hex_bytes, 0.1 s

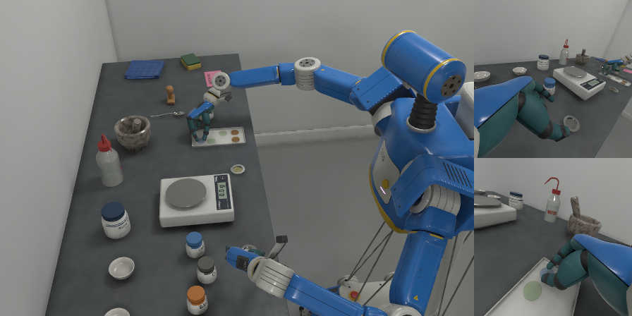R -177 1154 1499, 4 88 -48, -96 -10 -26, 6, tips 15 29 125, 17 56 126, 7 44 66. L -8 1082 891, 18 65 74, 97 -1 -22, 40, tips 15 -9 124, 15 -85 126, 6 -43 74. Base. Camera 1176, -2 64 77, 100 3 0

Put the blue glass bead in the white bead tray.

800800800800800800EEF8007C08007F38598008007E6819800800800800800800939800800800800800800800800800800800800
